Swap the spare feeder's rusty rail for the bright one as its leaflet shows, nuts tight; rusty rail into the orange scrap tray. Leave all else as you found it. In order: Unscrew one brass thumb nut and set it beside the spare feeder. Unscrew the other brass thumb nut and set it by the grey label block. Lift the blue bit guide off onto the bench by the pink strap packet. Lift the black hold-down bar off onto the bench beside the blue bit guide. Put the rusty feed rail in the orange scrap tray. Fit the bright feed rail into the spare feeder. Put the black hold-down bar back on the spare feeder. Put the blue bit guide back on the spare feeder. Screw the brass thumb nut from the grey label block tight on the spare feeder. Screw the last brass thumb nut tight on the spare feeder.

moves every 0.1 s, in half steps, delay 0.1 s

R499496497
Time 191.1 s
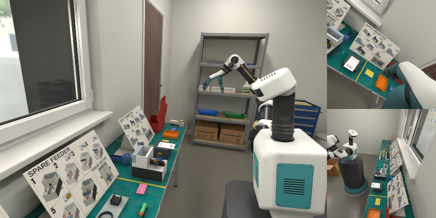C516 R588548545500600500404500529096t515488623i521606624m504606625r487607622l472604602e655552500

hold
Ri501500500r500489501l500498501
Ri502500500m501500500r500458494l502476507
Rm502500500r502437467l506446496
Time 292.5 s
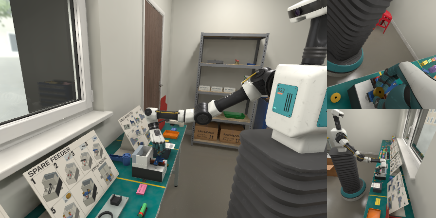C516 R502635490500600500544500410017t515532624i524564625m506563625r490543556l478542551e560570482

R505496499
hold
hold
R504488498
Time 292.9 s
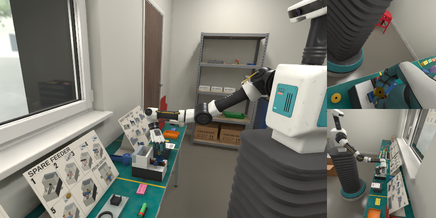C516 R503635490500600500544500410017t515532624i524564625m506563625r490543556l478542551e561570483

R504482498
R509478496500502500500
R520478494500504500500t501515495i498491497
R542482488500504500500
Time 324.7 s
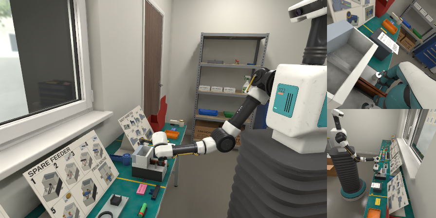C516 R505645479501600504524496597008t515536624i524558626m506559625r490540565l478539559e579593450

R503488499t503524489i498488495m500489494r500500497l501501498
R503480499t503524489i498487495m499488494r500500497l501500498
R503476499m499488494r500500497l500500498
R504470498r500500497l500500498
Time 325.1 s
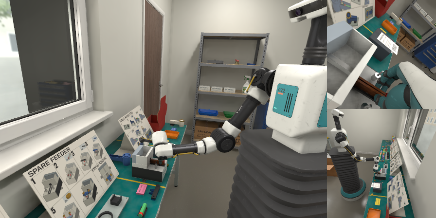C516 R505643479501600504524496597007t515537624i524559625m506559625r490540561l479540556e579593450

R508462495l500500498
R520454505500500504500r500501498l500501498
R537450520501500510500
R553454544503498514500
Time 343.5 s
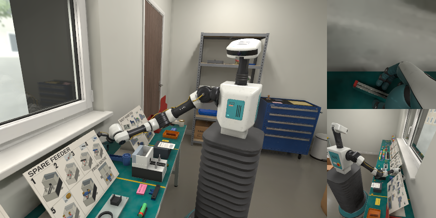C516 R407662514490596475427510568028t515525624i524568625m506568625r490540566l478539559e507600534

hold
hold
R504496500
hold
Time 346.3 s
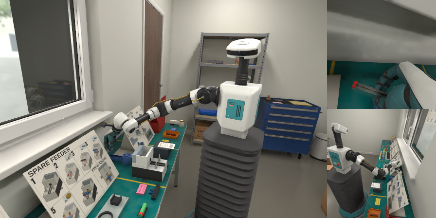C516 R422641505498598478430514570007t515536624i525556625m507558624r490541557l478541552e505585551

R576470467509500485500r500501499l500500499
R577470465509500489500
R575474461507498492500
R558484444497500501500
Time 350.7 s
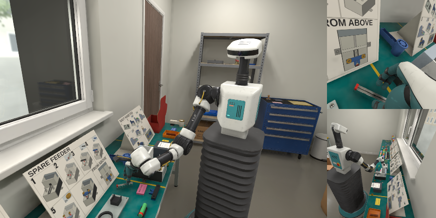C516 R461655451486599495469501595029t515525624i524568625m506568625r490541561l479539555e534617483

R462498482512486484500
R472500488504490493500r500500502
R487504494500494500500r500500501
R497506498
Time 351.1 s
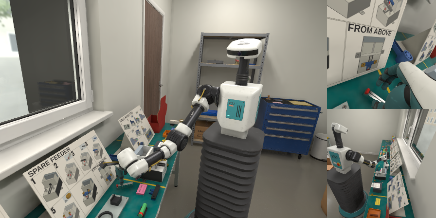C516 R453654448500600504461496592028t515525624i524568626m506568625r490540566l478539559e526606473

R503504499
R502500501
hold
hold
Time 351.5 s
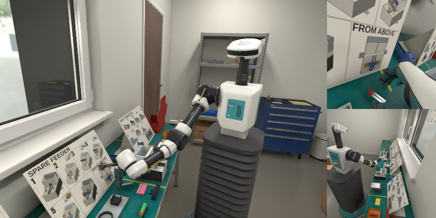C516 R452656447499600503460497592028t515525624i524568626m506568625r490540566l478539559e526606473

R501504503500506500500
R502514504500510500500
R502518504500508500500
R503516502
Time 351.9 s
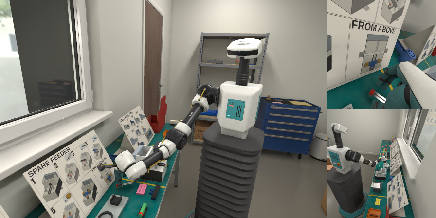C516 R452658448499600503464497593028t515525624i524568626m506568625r490540566l478539559e525604472

R502512501
R503508502
R504506500
R504504500
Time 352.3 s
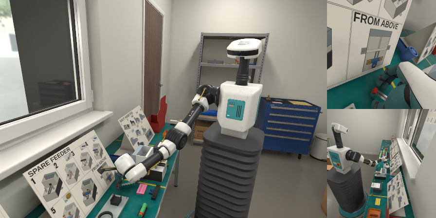C516 R452662448499600503465497593028t515525624i524568626m506568625r490540566l478539559e525603471

R502500501
hold
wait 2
Rt500504500i500495500m500495500
hold
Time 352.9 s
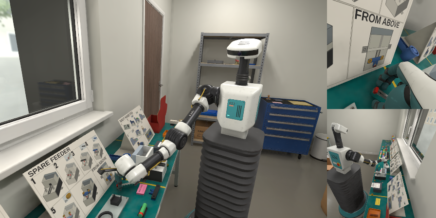C516 R452662448499600503465497593028t515525624i524568626m506568625r490540566l478539559e525603471

Rt500504500i500494500m500495500
Rt500504500i500494500m500495500
Ri500494500m500495500
Rt500503500i500495500m500495500
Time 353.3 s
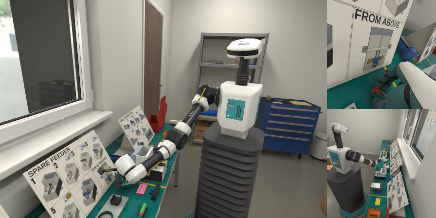C516 R452662448499600503465497593015t515531624i524560626m506561625r490540566l478539559e525603471

Rt500504500i500499500m500496500
Rt500504500
Rt500503499i499496499m500498499
Rt501513495i498489496m499492496r500500498l501500499
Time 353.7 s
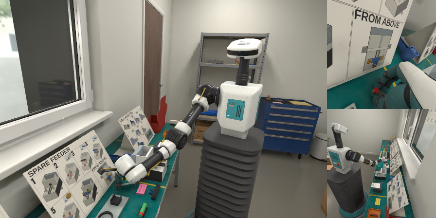C516 R452662448499600503465497593010t515534625i524559626m506558626r490540566l478539559e525603471

Rt502523491i497485495m499488494r500500497l501500497
Rt503526489i497486494m499487493r500500497
R503488499t503526489i497486494r500500497l501500498
R503474499i497486494r500500497l500500498
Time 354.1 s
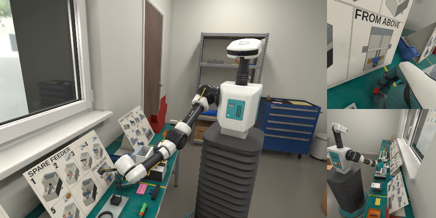C516 R452662448499600503465497593007t515534624i524555625m506556625r490540563l479540556e525603471

R503466499497488498500r500500497l500500498
R505464496494468491500t503525490i497487495m499488494r500500497l500500498
R510468492493446484500t503523491i497488495r500501497l500501498
R514478488491428480500t503521492m500489495l500501498
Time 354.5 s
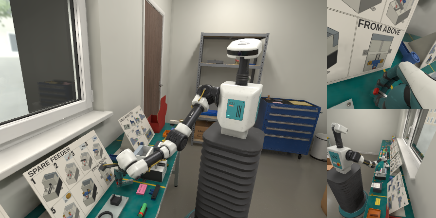C516 R452657447502600501455500589007t515535624i524556625m506556625r490540560l479540554e526607475

R521486489492416483500t503520493i498489496m500490495r500501498l500501498
R526488492494412487500t503519493m499491495
R529484494498410492500t502517494i499491497r499501499l500501499
R533480496499408495500t502516495m499492496l500501499
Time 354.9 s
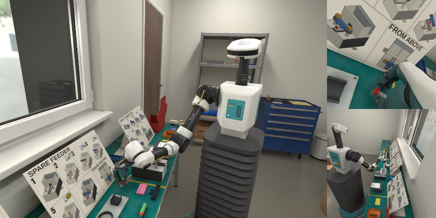C516 R457654445515599501410513542007t515534624i524556626m506556625r490541557l478541552e530616486

R535480496498410496500t502515495r500501499
R538482495497410498500i498492497r500502499
R538484495495410497500
R539486493495410497500
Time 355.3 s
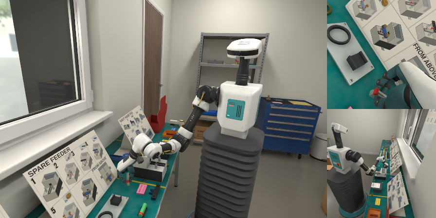C516 R464651444513599509404515477007t515534624i524555626m506556625r490543556l478542551e534623500

R538490495497410498500t502517494i498492497
R539492498498412499500
R536492498498420499500
R533492499497432501500t503518494i498491497m500491496
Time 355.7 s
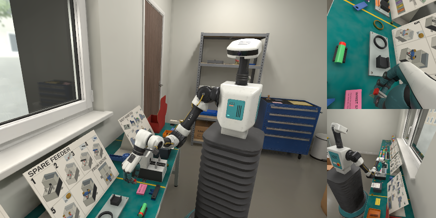C516 R472650443506599514438515423007t515534624i524555626m506557625r490543556l478542551e531623514

R526492499497448501500
R519494500497462501500
R512494500499478502500
Rt502515495i498492497m500492496
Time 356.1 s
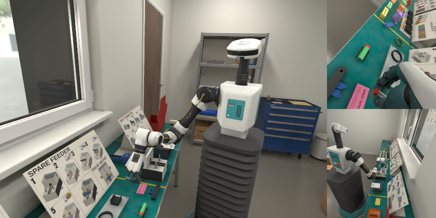C516 R476649443500599513469513406007t515534624i524555626m506557626r490543556l478542551e528621521

R503496502500498500500t502514495
R502496501
Rt502513496i498493497m499493496
R501492498t502514496
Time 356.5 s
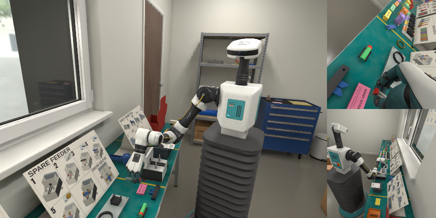C516 R476649443499599513471513405007t515534624i524555626m507557626r490543556l478542551e527620522

R503480499t503515495m499492496e499484502
R503464499t503518494i498492497e501466503
R502450501t503519493m499491495e502454501
R502446501i498491496e499452502
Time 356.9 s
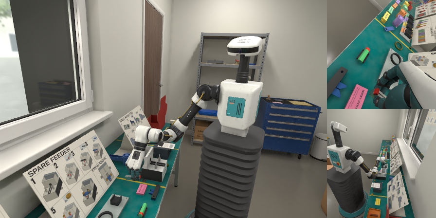C516 R476644443499599513471512405007t515534624i524555625m507556625r490543556l478542551e527617521

R503446499t503519493e499454502
R503452499i498490496e500456500
R503458499t503521492m499490495e502456501
R503456499t503522492i498489496m499489495e501456503
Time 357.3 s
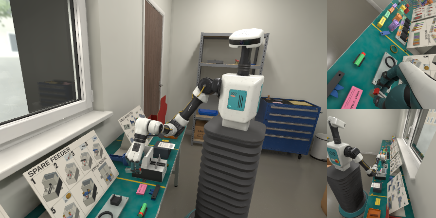C516 R476633443499599513470512405007t515534624i524555625m506556625r490543556l478542551e527608521

R503456499e501456503
R503458502e501456503
R502460501t503520492i497490496m499490494e501456503
R503458499t503518494i498491497m499491495e501456503
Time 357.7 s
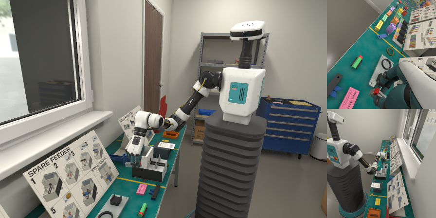C516 R476625443499599513471513405007t515534624i524555625m506556625r490543556l478542551e528599520

R503462499t502517494e502458501
R503474499m500492496e503466502
Rt502516494
Rt502516495i498492497m500493496
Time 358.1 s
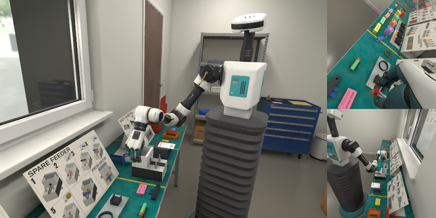C516 R476619443499599513471513405007t515534624i524555626m506556625r490543556l478542551e529590520

Rt502515495
Rt502516495
hold
Rt502517494m499492496 B500501499
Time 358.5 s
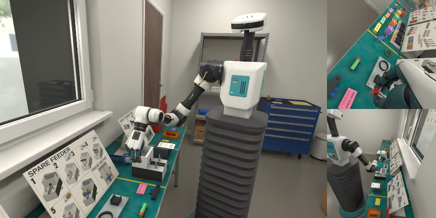C516 R476619443499599513471513405007t515534624i524555626m506556625r490543556l478542551e529590520

B502505493
B506512483
B509521471
R506494494t502518494i498491497m500491496 B513529460
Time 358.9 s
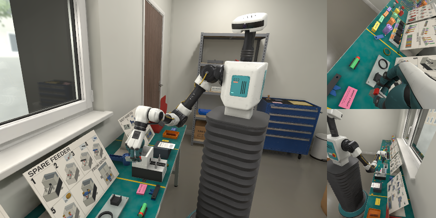C516 R476619445500599513467512406007t515534624i524555626m506556625r490543556l478542551e531590520

B516535451
B520541443
Rt502517494m500492496 B522546435
Rt502516495i498492497 B524549429
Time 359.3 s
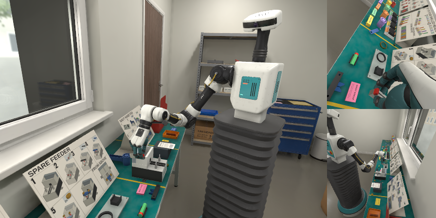C516 R480619452502599513453512413007t515534624i524555626m506556625r490543556l478542551e544590517

Rt502515495i498493497m499493496 B527553424
Rt502514495 B528554422
Ri498494498m499493497 B528556420
Rt503516494i498493497m500493496 B527555421
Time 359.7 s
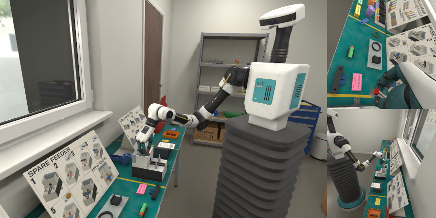C516 R486619461505599512434512426007t515534624i524555626m506556625r490543556l478542551e563590511

Rt503520493i498490496m500491495 B527553424
Rt503520493m499490495 B526552427
Rt503522492i498488496m499489495 B524548432
Ri498489496 B521543438
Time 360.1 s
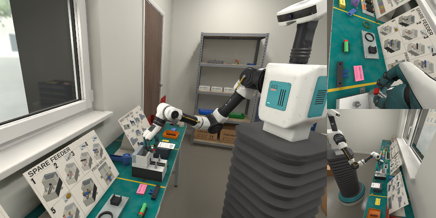C516 R493619468507599511419512442007t515534624i524556626m506556625r490543556l478542551e580590499

Rt503521492m499490495 B518537446
Rt502519493i497491496 B515532455
Rt502516495i497492497m499492496 B511525465
Rt502515495i498493497 B507517476
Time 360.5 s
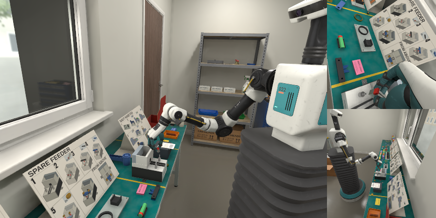C516 R499619472509599510412513454007t515534624i524555626m506556625r490543556l478542551e590590489

B504509487
Rt502515495
hold
Rt503517494i498492497m499491495
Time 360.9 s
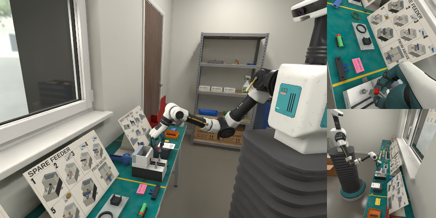C516 R501619473509599509410513458007t515534624i524556625m507556625r490543556l478542551e593590486

Rt503518494i498491497
hold
Rt502519493m499491495
hold
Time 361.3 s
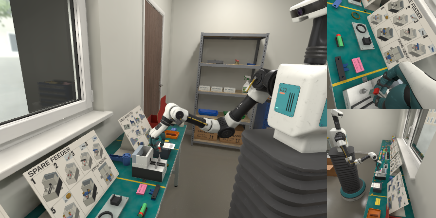C516 R501619473509599510410513458007t516534624i524556626m507556625r490543556l478542551e593590485

Rt502518494
Rm499491496
hold
R504496498500498500500t502517494i498492497
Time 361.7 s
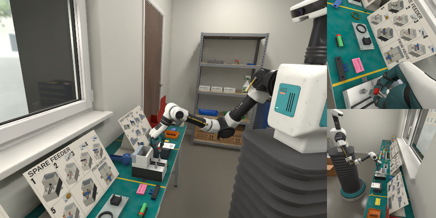C516 R501619473509599509410513458007t515534624i524556626m507556625r490543556l478542551e593590485

R512494503500488500500t502516494m499492495
R524492510502472501500t502515495m499492496
R539500517499450506500i499493497
R546512521495434511500t502517494i499492497
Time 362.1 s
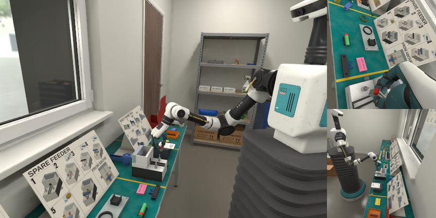C516 R504619474507599511417512446007t515534624i523556626m506556625r490543556l478542551e595588490

R539530517491426518500m499491496
R523546509488428521500t502518493i498491497m499491495
R510554503488440516500
R500550500491454511500
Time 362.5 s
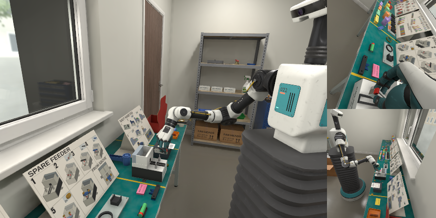C516 R510627478490599504454499411007t515534624i524556626m506556625r490543556l478542551e602579506

R497540498495470504500m499491495
R496530500497486501500t502520493i498490496m499490495
R497520501500496500500
R500514500t502521492
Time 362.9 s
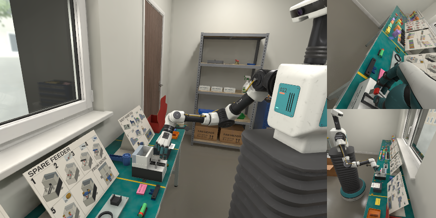C516 R509636478487599498471495404007t515534624i524556626m505556625r490543556l478542551e598581502

R501506498
Rt503520493
hold
hold
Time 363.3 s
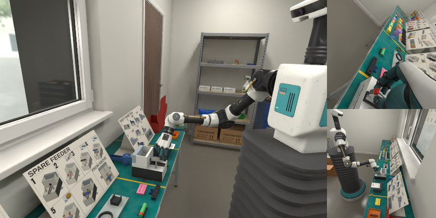C516 R509638478487599499471495404007t515534624i524555626m505556625r490543556l478542551e598582501

R501500498502498513500
R498504499503496523500t502519493m500491495
R497506501501496517500t502518494i498491497
R494508499m500491496
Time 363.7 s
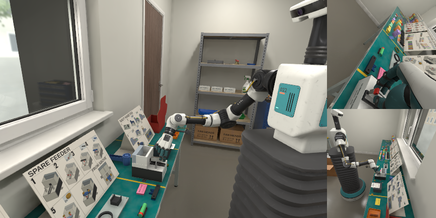C516 R508639478478598499474493404007t515534624i524555626m506556625r490543556l478542551e600582502

R492510498
R494510499
R497508501t501516495i498493497m500492496
R500508500t501514495m500493496
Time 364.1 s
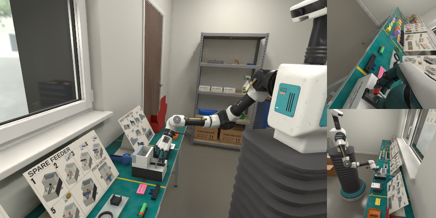C516 R506642478477597499474493404007t515534624i525555626m506556625r490543556l478542551e599584500

R501506498t501513496i498494498
R501506498m499494497
R501506498t502516495i498493498m499493497
R499504497m499492496
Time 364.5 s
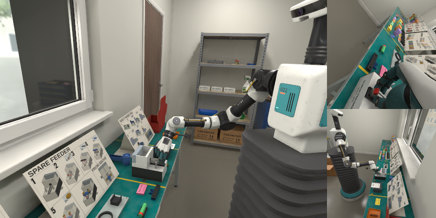C516 R507643478477597499474493404008t515534624i524556626m507556625r490543556l478542551e599584499

R499502497
R501500498t501514495m499493496
hold
Rt501513496i499494498m499494497
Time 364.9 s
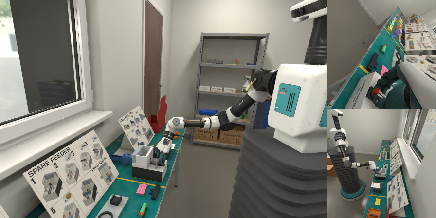C516 R506645478477597499474493404007t515534624i524555626m506556625r490543556l478542551e599585498

Rt501515495i499493497m500493497
Rt502517494m500492496
R501500498t501513496i498494498m500494497
Rt500504499i499498500m499498499
R501498498500502500500t500499500i500501500m499501500
Rt500497500i500503500m499503500
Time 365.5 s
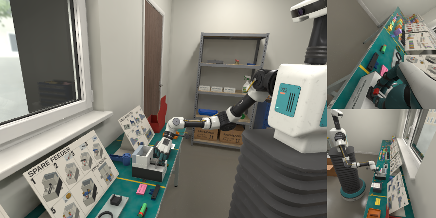C516 R507645478477597499474493404009t515533624i524555626m506556625r490543556l478542551e599585498

R499498497t500496500i500505500m500505500
R499488497
R501476498t500499500i500503500
R501462498t500501500i500504500m500502500r500499502l500499501
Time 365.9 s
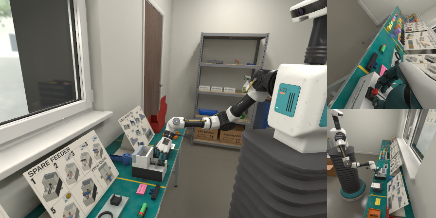C516 R506644478477597499473493404017t515529624i524560626m506561625r490543556l478542551e599585498

R502456497r500498506l501498505
R502460497500498500500t500501500r500499504l500498504
R501470498r500497504l501499506
R501482498r500498504
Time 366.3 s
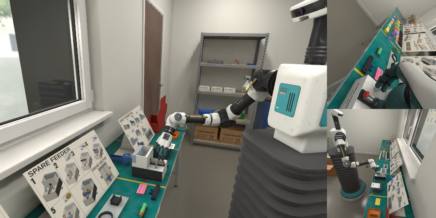C516 R507637478477597499474493404019t515530624i524564626m506563625r490542560l478540555e600582502

R501492498l501500503
Rr500500502
Rr500500502l500500501
hold
Rr500501501
hold
R498498499
hold
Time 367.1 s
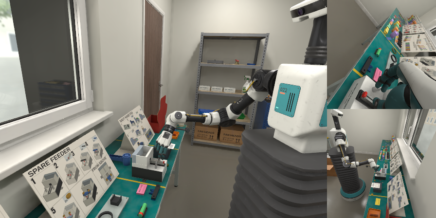C516 R507635478477597499474493404019t515530624i524564626m506563625r490540566l479540559e600581504

hold
hold
R501488498t500489500i500511499m500512500
R501480494t500477500i500523499m500524500
